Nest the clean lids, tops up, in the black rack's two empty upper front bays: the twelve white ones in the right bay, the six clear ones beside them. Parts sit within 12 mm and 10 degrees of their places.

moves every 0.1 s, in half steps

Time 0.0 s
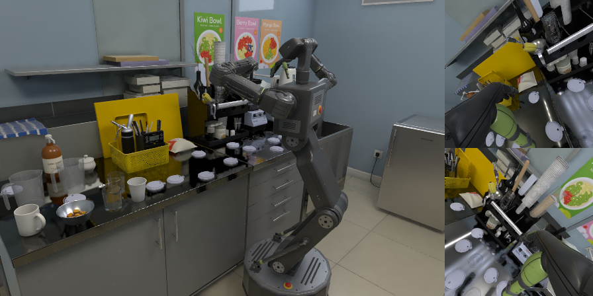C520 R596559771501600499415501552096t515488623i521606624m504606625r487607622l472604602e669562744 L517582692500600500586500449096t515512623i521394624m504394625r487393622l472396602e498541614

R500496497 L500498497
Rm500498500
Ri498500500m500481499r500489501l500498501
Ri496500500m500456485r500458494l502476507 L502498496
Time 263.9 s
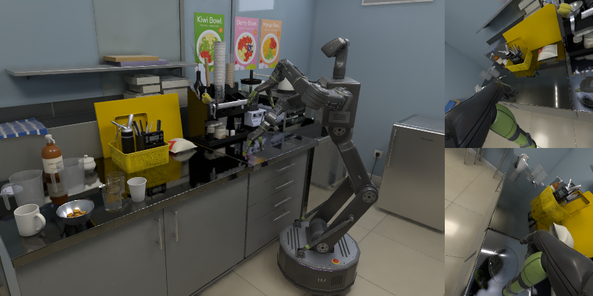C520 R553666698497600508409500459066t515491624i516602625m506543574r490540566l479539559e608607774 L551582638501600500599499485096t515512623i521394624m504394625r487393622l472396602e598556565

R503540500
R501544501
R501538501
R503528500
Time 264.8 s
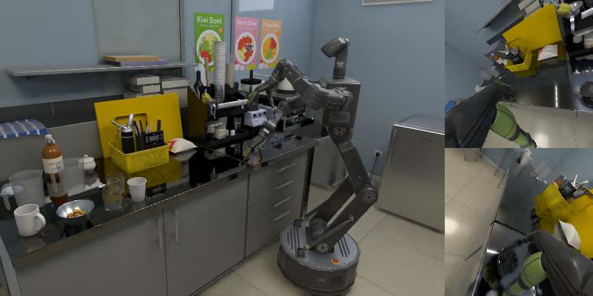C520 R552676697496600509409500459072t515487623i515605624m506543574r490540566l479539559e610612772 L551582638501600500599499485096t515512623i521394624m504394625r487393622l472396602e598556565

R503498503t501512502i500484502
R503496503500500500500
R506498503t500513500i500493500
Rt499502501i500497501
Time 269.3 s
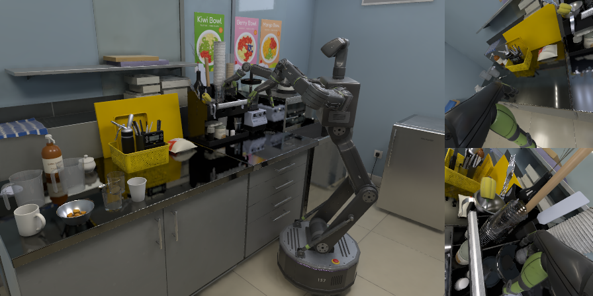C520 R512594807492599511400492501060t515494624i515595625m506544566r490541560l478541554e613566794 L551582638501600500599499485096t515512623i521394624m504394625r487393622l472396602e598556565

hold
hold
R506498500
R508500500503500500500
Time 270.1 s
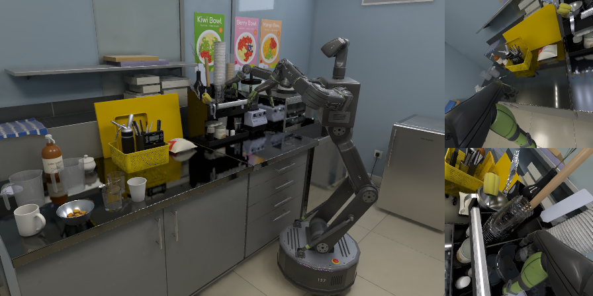C520 R513599807492599512400492500060t515494624i515595625m506544566r490541560l478541554e615569795 L551582638501600500599499485096t515512623i521394624m504394625r487393622l472396602e598556565

R500554500e501520501
R501562501e504522502
R504570502499500499500
R503568500
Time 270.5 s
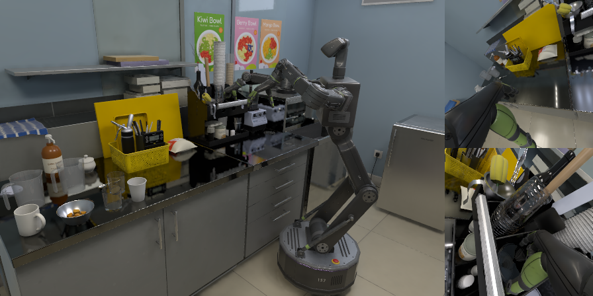C520 R513613807493599512400493501060t515494624i515595625m506544566r490541560l478541554e616574796 L551582638501600500599499485096t515512623i521394624m504394625r487393622l472396602e598555565

R503556500499500499500
R503538500499500499500
R501516499
R501502499
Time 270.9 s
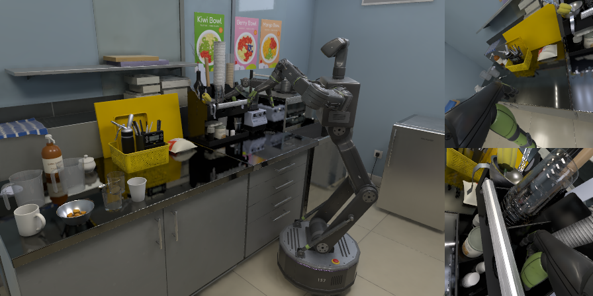C520 R513622808494599511400494501060t515494624i515595625m506544566r490541560l478541554e615578795 L551582638501600500599499485096t515512623i521394624m504394625r487393622l472396602e598556565

hold
hold
Rt500506501i500495501r500501499
Rt500502500i500498500r500501500
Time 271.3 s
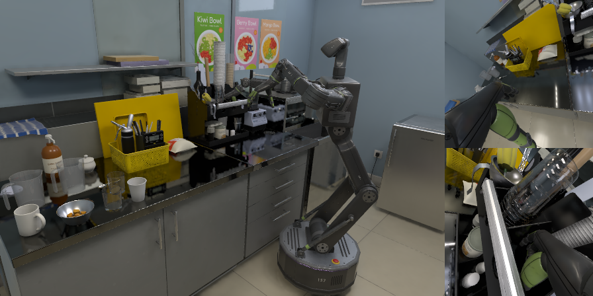C520 R513622808494599511400494501060t515495624i515595625m506544566r490541559l478541554e615578795 L551582638501600500599499485096t515512623i521394624m504394625r487393622l472396602e598556565

R503496497t500499500i500501500r500499500
Rt500497500i500503500r500499500
Rt500497499i500503500
Ri500502500
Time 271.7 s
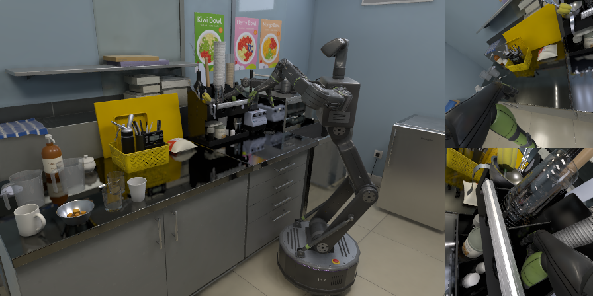C520 R513622807494599511400494501064t515492624i515598625m506544566r490540559l478541554e615578795 L551582638501600500599499485096t515512623i521394624m504394625r487393622l472396602e598556565

Rt500498500i500502500r500500501
hold
hold
hold
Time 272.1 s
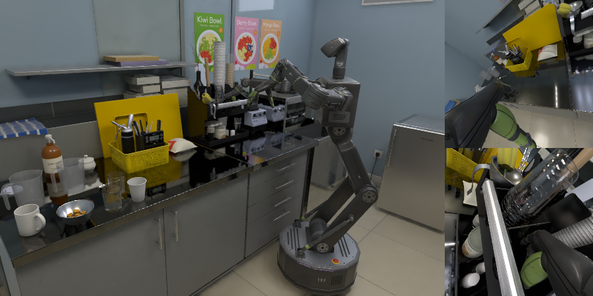C520 R513622807494599511400494501066t516491624i515601625m506544566r490540560l478541554e615578795 L551582638501600500599499485096t515512623i521394624m504394625r487393622l472396602e598556565

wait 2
R503496500t499498499
R503494500
R504490499
R504472499t498498499
R504448499
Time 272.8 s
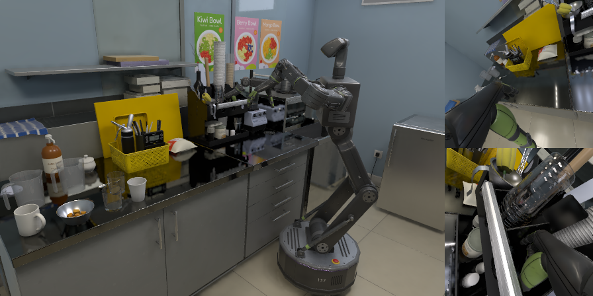C520 R513620807494599511400494501066t516491624i515601625m506544566r490540560l478541554e615577795 L551582638501600500599499485096t515512623i521394624m504394625r487393622l472396602e598556565

R503416500
R507398496499500501500
R520398481498498504500t498499499e514460512
R538416464500496508500t498500499
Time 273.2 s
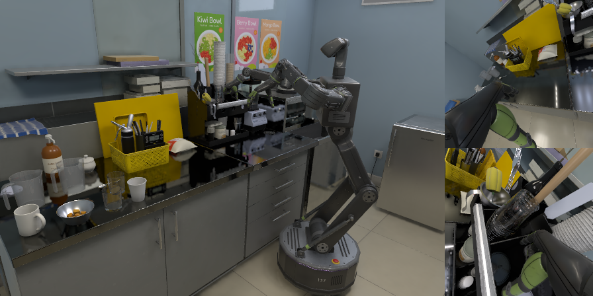C520 R514600806492599510400492500067t515490623i515601625m506544566r490540560l478541554e616570796 L551582638501600500599499485096t515512623i521394624m504394625r487393622l472396602e598555565

R555454448500496514500t500502501i500501500m500500503r500500502l500500502
R568490435498496518500m500500505r500500503
R577510430498494521500m500500506r500501503
R584514426497492523500r500500502l500500502
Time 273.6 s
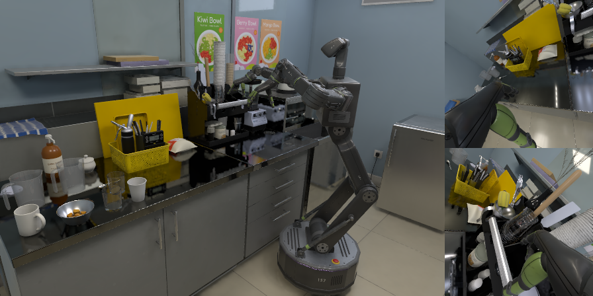C520 R527595793479597510402479497066t515492624i515602625m506543571r490541563l478541556e634572807 L551582638501600500599499485096t515512623i521394624m504394625r487393622l472396602e598556565

R584522440497498520500m500500503r500500502
R582530464495508515500r500500502l500500502
R570532489491520508500r500500502
R556530507492530500500
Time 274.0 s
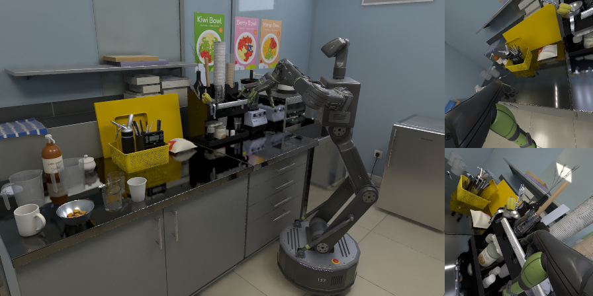C520 R544601785468594508406467504065t515492624i515601625m506543574r490541565l478541558e652574812 L552582638501600500599499485096t515512623i521394624m504394625r487393622l472396602e598556565

R546532523492534494500l501499502
R544536535492536494500
R544538544492538494500l500499501
R545538545492538494500l500499500
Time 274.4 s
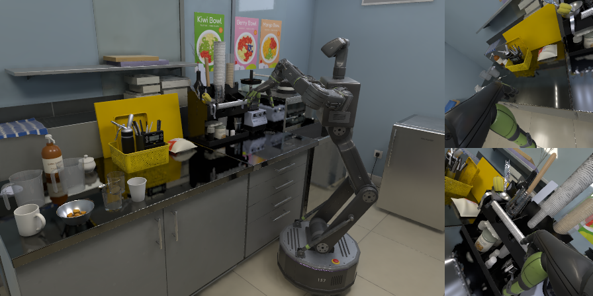C520 R554609793474596511409472531065t515492624i515601625m506543574r490541566l479539560e659574813 L551582638501600500599499485096t515512623i521394624m504394625r487393622l472396602e598556565

R547538547492536494500
R547538547493536496500
R545538545493538496500
R545538545492538494500
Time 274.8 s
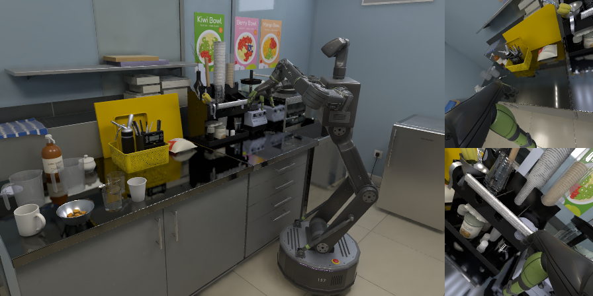C520 R564618803480597511421477557065t515492624i515601625m506543574r490541566l479539559e665573813 L552582638501600500599499485096t515512623i521394624m504394625r487393622l472396602e598556565

R544538547492536494500
R544536547492536494500
R544536547493538496500
R547538547493538496500
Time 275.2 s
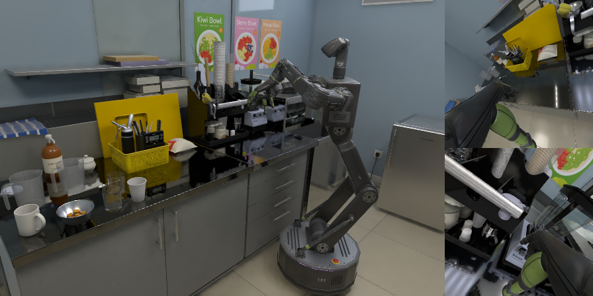C520 R573627813487599509439484578065t515492624i515601625m506543574r490541566l479539559e668572813 L551582638501600500599499485096t515512623i521394624m504394625r487393622l472396602e598556565

R545538545492536494500
R545538548492536494500
R545536548492536494500
R545536545492536494500
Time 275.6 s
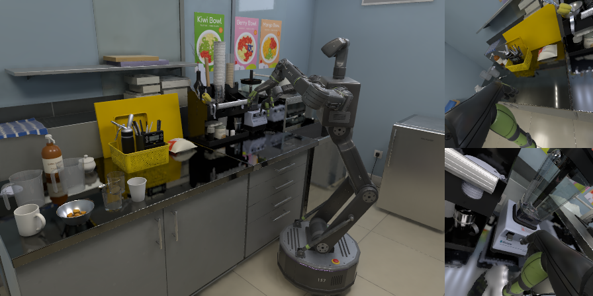C520 R583635824493600506462492592065t515492624i515601625m506543574r490541566l479539559e671572813 L551582638501600500599499485096t515512623i521394624m504394625r487393622l472396602e598556565

R541538544493536496500
R540542542495538494500
R536544538493538493500
R532548531492536494500
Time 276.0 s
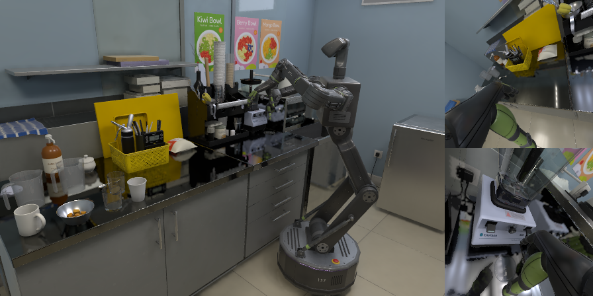C520 R592645833498600501489498599065t515492624i515601625m506543574r490541566l479539559e669574813 L551582638501600500599499485096t515512623i521394624m504394625r487393622l472396602e598556565

R528564526494526497500
R525584523
R518578516e482516498
R508556506
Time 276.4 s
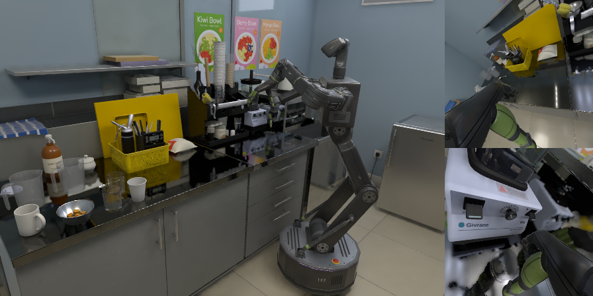C520 R597662838500600499501501600065t515492624i515601625m506543574r490541566l479539559e666577813 L551582639501600500599499485096t515512623i521394624m504394625r487393622l472396602e598556565

R501526501
hold
hold
hold
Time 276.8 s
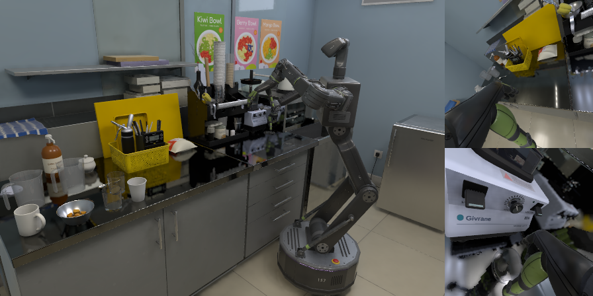C520 R597665839500600499501501600065t515492624i515601625m506543574r490541566l479539559e664578812 L551582638501600500599499485096t515512623i521394624m504394625r487393622l472396602e598556565

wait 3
R500496497
hold
hold
R501496499
hold
R501500499t500496499i500504499
R503512500
R503526500
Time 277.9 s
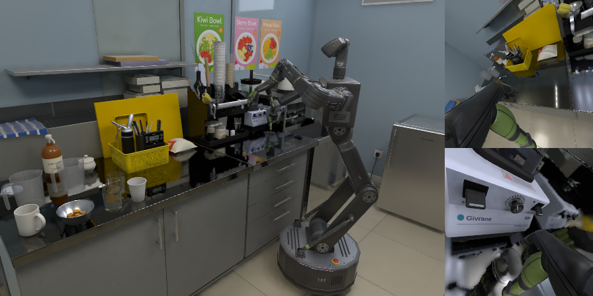C520 R597666839500600499501501600069t515489623i515603625m506543574r490541566l479539559e664579812 L551582638501600500599499485096t515512623i521394624m504394625r487393622l472396602e598556565

R503536500503502500500
R501540499
R501534499
R501522499
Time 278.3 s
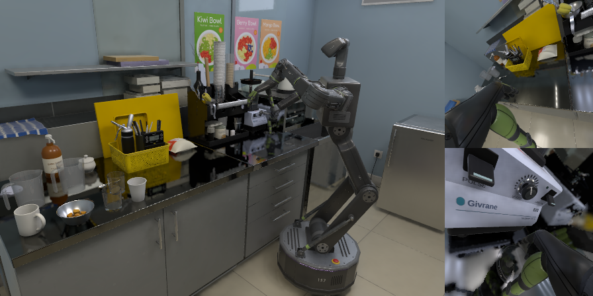C520 R597675839500600500502500600070t515488623i515604624m506543574r490541566l479539559e661583812 L551582638501600500599499485096t515512623i521394624m504394625r487393622l472396602e598556565

R503510500
R501500499
Ri501502499
Ri501503499
Rt501500500
